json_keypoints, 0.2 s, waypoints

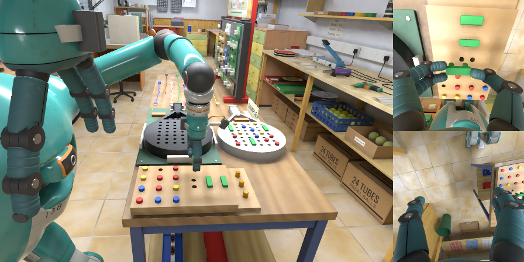R 353 -262 309, 0 0 -100, 0 100 0, 126, tips 0 -75 146, 12 74 147, -12 74 147. L 473 93 70, -1 1 -100, 11 -99 -1, 38, tips 0 28 129, 12 -27 130, -12 -27 130. Base. Camera 485 -477 445, -2 90 -44, 100 4 4
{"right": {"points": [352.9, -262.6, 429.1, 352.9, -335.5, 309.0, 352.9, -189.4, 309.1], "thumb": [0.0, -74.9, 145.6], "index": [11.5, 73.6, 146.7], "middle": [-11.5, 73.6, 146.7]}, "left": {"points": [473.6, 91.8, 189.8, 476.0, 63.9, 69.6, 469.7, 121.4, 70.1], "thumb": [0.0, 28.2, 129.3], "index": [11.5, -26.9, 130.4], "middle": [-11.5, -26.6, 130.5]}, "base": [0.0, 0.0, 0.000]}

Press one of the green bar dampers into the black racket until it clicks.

{"right": {"points": [352.8, -261.9, 429.2, 352.9, -335.0, 309.2, 352.9, -188.9, 309.2]}, "left": {"points": [470.5, 180.0, 203.5, 473.3, 158.9, 83.3, 468.2, 202.6, 83.6], "thumb": [0.0, 21.7, 127.1], "index": [11.5, -22.4, 128.9], "middle": [-11.5, -20.7, 128.5]}, "base": [0.1, -0.1, 0.000]}
